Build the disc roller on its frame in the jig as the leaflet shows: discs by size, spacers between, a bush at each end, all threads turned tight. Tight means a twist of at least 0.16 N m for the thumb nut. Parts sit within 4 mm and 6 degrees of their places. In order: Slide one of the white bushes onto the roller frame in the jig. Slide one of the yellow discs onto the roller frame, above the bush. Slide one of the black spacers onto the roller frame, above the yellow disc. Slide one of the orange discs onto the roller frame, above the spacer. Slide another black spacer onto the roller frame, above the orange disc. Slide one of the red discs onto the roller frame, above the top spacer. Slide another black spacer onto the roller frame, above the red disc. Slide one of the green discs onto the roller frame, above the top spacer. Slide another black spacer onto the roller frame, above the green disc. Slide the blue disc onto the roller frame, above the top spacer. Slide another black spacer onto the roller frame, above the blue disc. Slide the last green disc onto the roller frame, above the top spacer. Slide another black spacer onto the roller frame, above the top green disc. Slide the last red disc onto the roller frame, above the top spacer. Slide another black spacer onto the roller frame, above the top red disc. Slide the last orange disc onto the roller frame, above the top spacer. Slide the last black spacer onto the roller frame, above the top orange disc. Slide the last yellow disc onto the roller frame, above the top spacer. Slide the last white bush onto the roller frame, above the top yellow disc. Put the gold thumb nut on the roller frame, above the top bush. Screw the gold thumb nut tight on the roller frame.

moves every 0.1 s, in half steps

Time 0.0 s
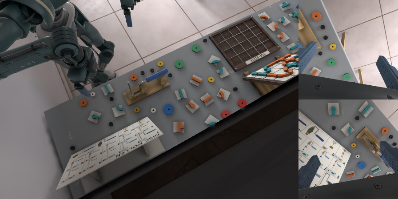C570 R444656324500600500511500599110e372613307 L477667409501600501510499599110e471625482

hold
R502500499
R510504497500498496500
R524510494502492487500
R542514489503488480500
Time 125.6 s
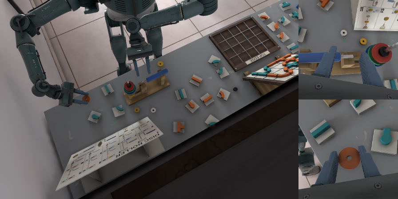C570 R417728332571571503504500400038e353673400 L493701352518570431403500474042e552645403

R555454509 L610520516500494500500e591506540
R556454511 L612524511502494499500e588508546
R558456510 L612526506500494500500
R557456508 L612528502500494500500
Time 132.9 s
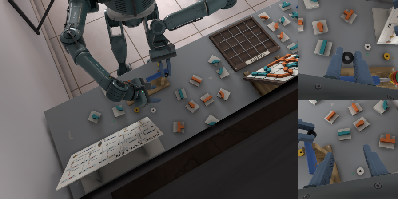C570 R505693325567570523532500405054e418662369 L514700350521571432404500471020e571647412

L393468498500506500500
L392470494500506500500
L391474490500506500500
L392476485498506501500e407486470
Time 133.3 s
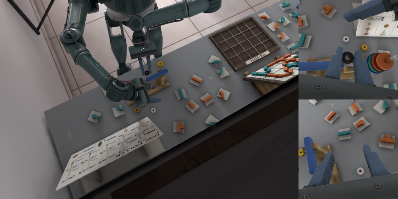C570 R504693325567570523532500405054e418662369 L491694349518571432403500474020e553644404

L396478483498506501500e408488476
L414484482500506500500
L437492484
L465496489
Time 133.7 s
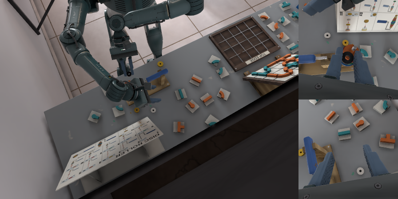C570 R504693325567570523532500405054e418662369 L473690345516571431403501478020e536643400

hold
hold
hold
L504500486
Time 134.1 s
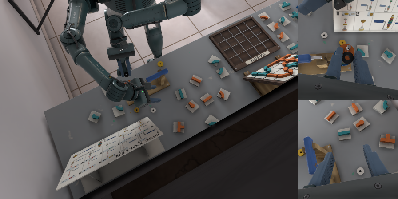C570 R505693325567570523532500405054e418662369 L471690345516571431402500478020e535643400

L506500472
L506502469
L505504475
L503502485
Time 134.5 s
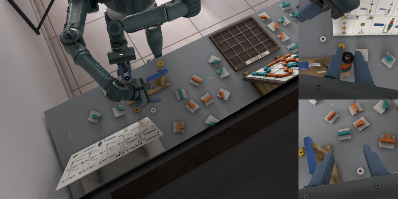C570 R504693325567570523532500405054e418662369 L472690339516571431402500478020e535644399

L502504492
L501512497
L500520500
L500516500
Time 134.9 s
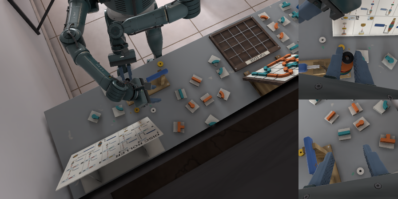C570 R504693325567570523532500405054e418662369 L473693338516571431402500478020e535646399

hold
hold
hold
L500516500
L500532500
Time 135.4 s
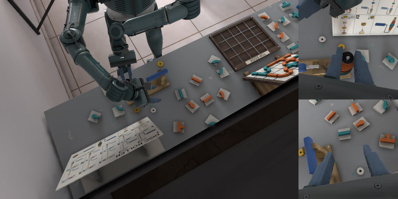C570 R504693325567570523532500405054e418662369 L473694338516571431402500478020e535646398

L498536501
L498526501
L499516503
L501506502500500500510
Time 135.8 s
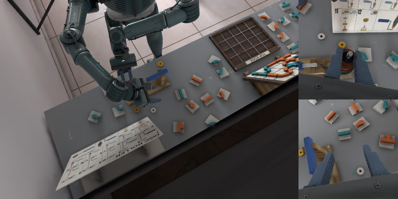C570 R504693325567570523532500405054e418662369 L472700338516571431402500478020e534649397

hold
hold
hold
R499502498 L499498503
R489512497 L498490517500504500500
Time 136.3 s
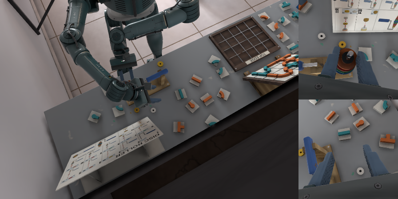C570 R504694325567570523532500405054e418662369 L473700339516571431402500478030e534649397

R478526493 L498484535500510500500
R466540491 L508492550500520500500
R460550489501500502494 L520510559500530500523
R453556489 L532524560500536500500e584498521
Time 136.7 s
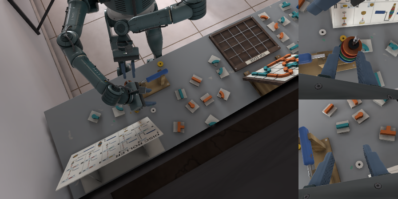C570 R498701323567571523532500405051e414665369 L474699348506570429400500491031e543647400

R450558486500498500500 L537532557500538500500e588506526
R447560481 L540538554501538502500e591514531
R449560480 L540542554501540502500
R450562483 L542544553500540500500
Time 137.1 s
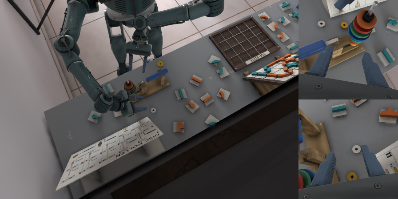C570 R488713320567571523533500406048e408672369 L482707359486570430402500519053e562650406

R454564490 L543544552500538500500
R464564501500502500500 L545544551500538500500
R475560509 L544544549502538499500
R485550515500502500500 L544546549502540499500e576522571
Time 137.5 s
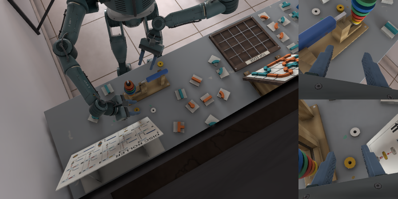C570 R480726319567570523532500405048e403679370 L491716370468571437411500546053e580657417

R491538514500504500500 L546546548500538500500e567518575
R496520509 L547544550500538500500
L547544550500538500500e554516580
R500500500 L546544548500540500500e547520579
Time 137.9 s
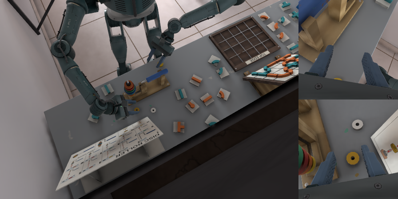C570 R479731321568570521530500405048e399681371 L501725380452571448427500568053e593661433

L544542545500538500500e536518572
L535534536500530500500e524508553
L526526527500522500500e514502535
L515514515500514500500e508498519
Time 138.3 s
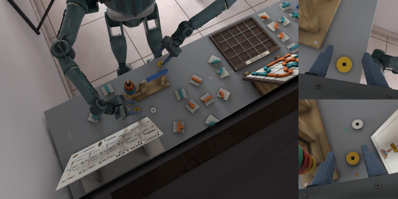C570 R479732321568570522530500405048e399681371 L508733388441570460444500583053e599663445

Le500498504
hold
hold
L500512500
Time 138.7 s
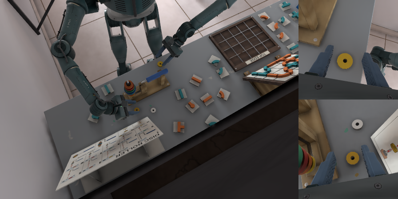C570 R479732321568570522530500405048e399681371 L509734389440571462446500584053e599663446

L499526498e504534500
R500500500 L497536499e505550502
L499534498500498500493e503544501
L499528498
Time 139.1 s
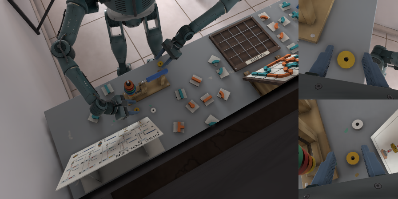C570 R479732321568570521530500405048e399681371 L509740389440571462446500584049e600671445

L500518500
L500508500
hold
hold
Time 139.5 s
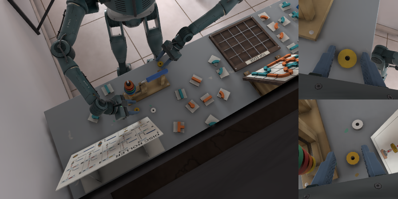C570 R479731321568570521530500405048e399681371 L509742389441571462446500584046e600673445

L500500500500500500475
hold
hold
hold
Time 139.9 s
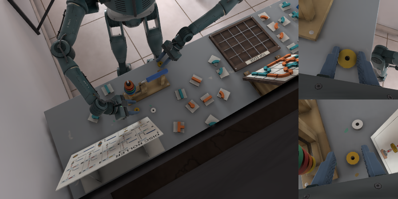C570 R479731321568570521530500405048e399681371 L509742389441571462446500584032e600673445

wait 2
L500498500
L498480496500496500500
L493458490500490500500
L480446479500480500500
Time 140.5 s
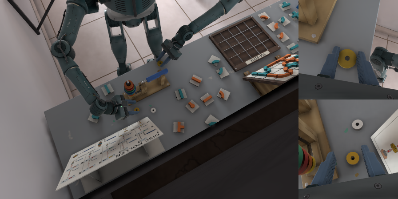C570 R479731321568570522530500405048e399681371 L508738388442571460443500582032e600672446

L468442465500470500500
L460444455500464500500
L459446452500462500500e462498425
L456448451500462500500e451490413
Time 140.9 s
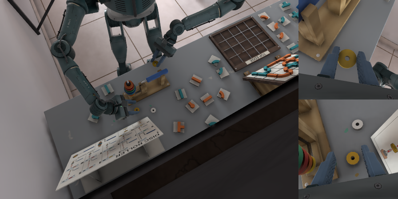C570 R479731321568570522530500405048e399681371 L501727380453571448425500567032e595673435

L458448450500460500500
L459450452500460500500
L459448452500460500500
L457446453500462500500
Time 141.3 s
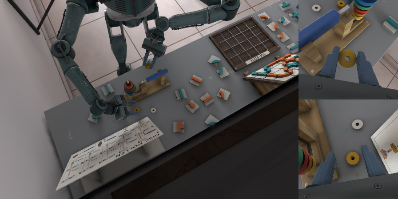C570 R479732321568570522530500405048e399681371 L492716369470571436409500543032e582670417

L459448452500462500500e416464431
L459448452500462500500
L457448453500460500500
L457448453500460500500
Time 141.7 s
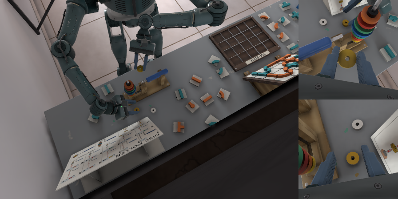C570 R479732321568570522530500405048e399681371 L483705359489571430401500516032e564662404

L459448452499462498500
L459450452499464498500
L460454455500464500500
L465460464500470500500
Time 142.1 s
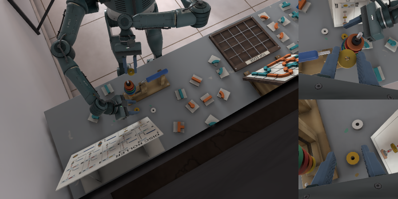C570 R479731321568570522530500405048e399681371 L474694349508571430401500488032e544656397

L475470475498478501500
L486482487498488501500
hold
hold
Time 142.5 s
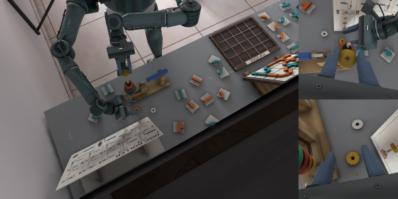C570 R479731321568570522530500405048e399681371 L471690346515571431402500478032e536654396

hold
L504500482
L506500465
L509502461
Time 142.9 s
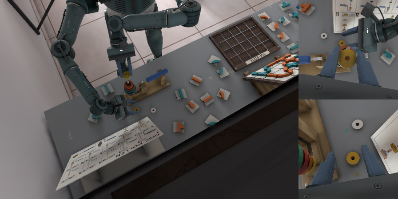C570 R479731321568570521530500405048e399681371 L472690343515571431402500478032e536654396

L506504469
L505504479
L502504490
L501512497
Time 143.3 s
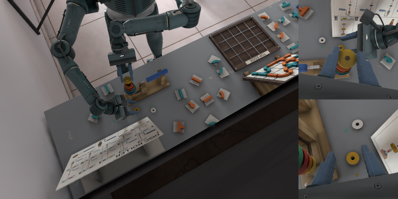C570 R479732321568570522530500405048e399681371 L473691338515571431402500478032e536655396

L500520500
L500516500
hold
hold
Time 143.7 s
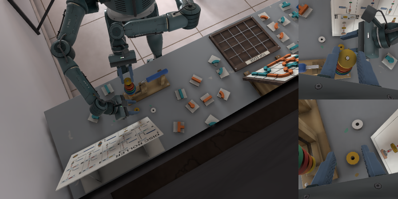C570 R479731321568570521530500405048e399681371 L473693338515571431402500478032e536657396

L500512500
L500522500
L500526500
L501518502
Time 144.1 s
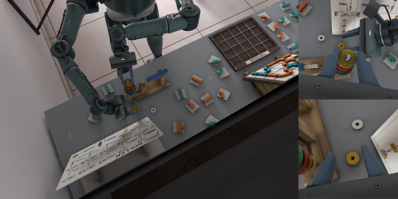C570 R479732321568570522530500405048e399681371 L473697338515571431402500478032e536658396

L501512502
L500504500500500500511
hold
hold
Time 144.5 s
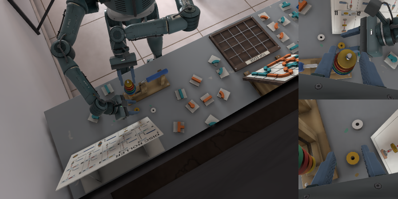C570 R479731321568570522530500405048e399681371 L473698338515571431402500478043e536659395

hold
L499498503
L499486507500504500500
L501474511502508499500
L513464486502518499500
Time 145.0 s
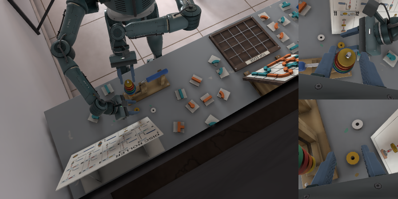C570 R479731321568570522530500405048e399681371 L472696339513571431402500481043e538658396

L528462458503528501500
L538474444504534503500
L542492446505536502504
L540514456504538500500
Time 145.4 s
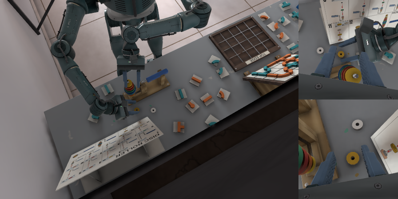C570 R479731321568570521530500405048e399681371 L479691330498573432400500503046e548658398

L539532468504538500500
L539552479506538499500
L535564488508536498500e548534518
L531574495507536496500
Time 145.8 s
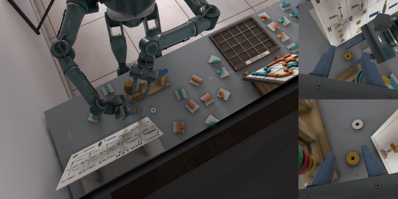C570 R479732321568570521530500405048e399681371 L487700325481577439405500530047e559665401

L530578497507536496500
L527576495509536495500
L526570489509536495500
L525558482509536495500
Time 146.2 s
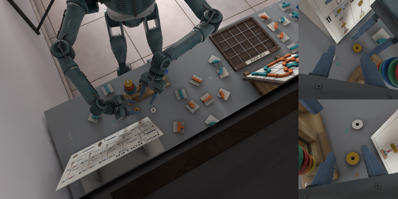C570 R479731321568570521530500405048e399681371 L493716323469581450415500553047e564674403

L525552478510536493500
L522550477508536494500
L521556480507534492500
L519556492503528494500
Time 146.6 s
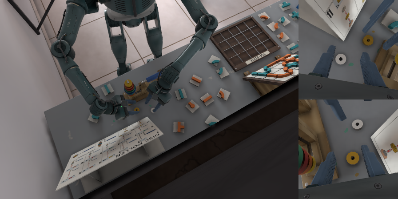C570 R479732321568570521530500405048e399681371 L498727319462585465432499573047e559680401

L513550502503520496500
L509534504501510497500
hold
hold
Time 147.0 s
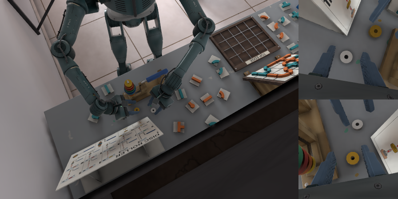C570 R479731321568570521530500405048e399681371 L500734319460586469439500579047e558684401

hold
L501512502
L501524502
L501534502
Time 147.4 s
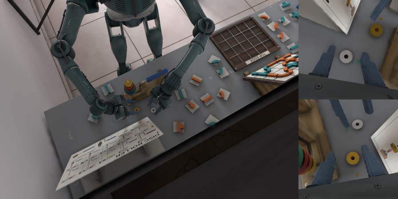C570 R479731321568570521530500405048e399681371 L500737320460587469439500579047e558685402

L500532500500500500493
L500526500
L500516500
L500508500
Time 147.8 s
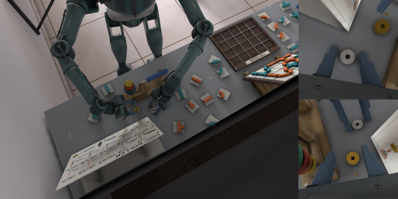C570 R479732321568570522530500405048e399681371 L500742320460587469439500579040e558688402

L500504500
hold
L500500500500500500475
hold
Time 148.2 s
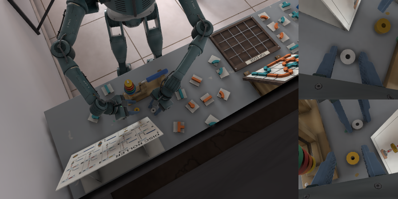C570 R479731321568570522530500405048e399681371 L500743320460587469439500579035e557688402

hold
hold
hold
hold
L500488500
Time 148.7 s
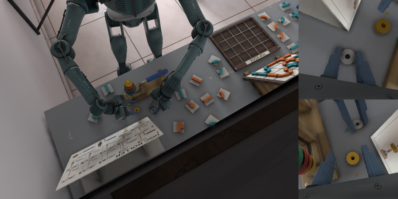C570 R479731321568570522530500405048e399681371 L500742320460587469439500579025e557688402

L500468500500498500500
L500442500500492500500
L499418503500482500500
L496408509500474500500
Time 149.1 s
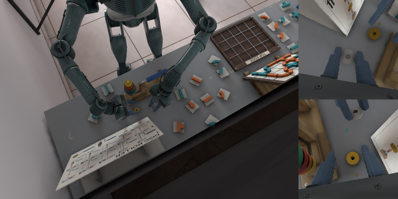C570 R479732321568570522530500405048e399681371 L500729320463586465432500573025e560682402

L491410518502466499500
L489418526502464499500
L487426534500464500500
L481430542501462502500
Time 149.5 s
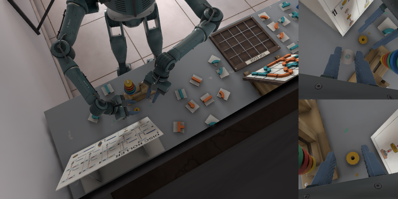C570 R479732321568570522530500405048e399681371 L497712326473586457415501553025e563671403

L478434548503462501500
L472440553502462499500
L466442556502462499500
L461448555500462500500
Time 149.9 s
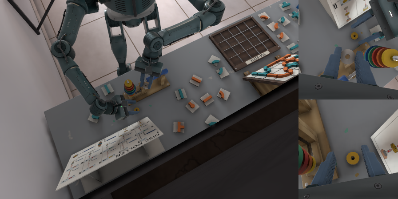C570 R479731321568570522530500405048e399681371 L491699337486586452404500528025e562661403

L456454550500462500500
L451462544503462501500
L448468534503464501500
L447476524500464500500
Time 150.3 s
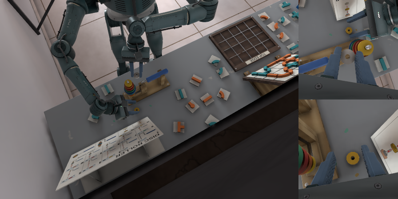C570 R479732321568570522530500405048e399681371 L481691346499587450400500501025e552652401

L446486513500464500500
L454496502500468500500
L461502496500474500500
L477504494500482500500
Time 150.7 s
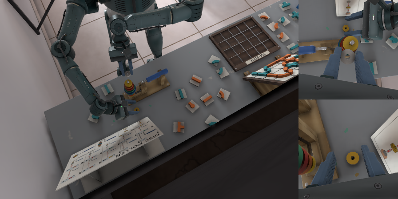C570 R479732321568570522530500405048e399681371 L472690346510586451402500480025e538649398

L489502497
L497500499
hold
hold
L503500485
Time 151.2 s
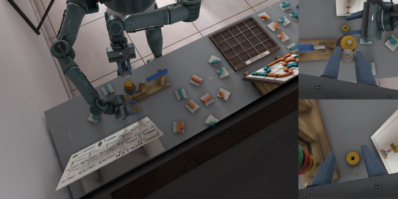C570 R479731321568570522530500405048e399681371 L471690346511586451402500478025e535649398

L507500471
L507502467
L506502472
L502504483
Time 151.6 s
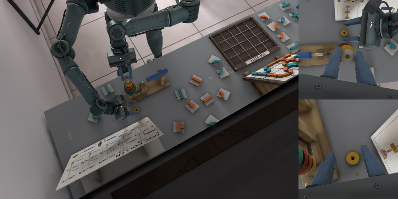C570 R479732321568570521530500405048e399681371 L472691340511587451402500478025e534650397

L501506493
L501512497
L500518500
L500516500
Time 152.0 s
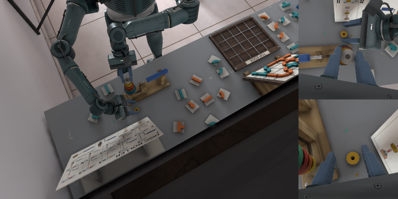C570 R479731321568570521530500405048e399681371 L472693339511586451402500478025e534651397

hold
hold
hold
R504512498 L500506500
R508526498 L500514500
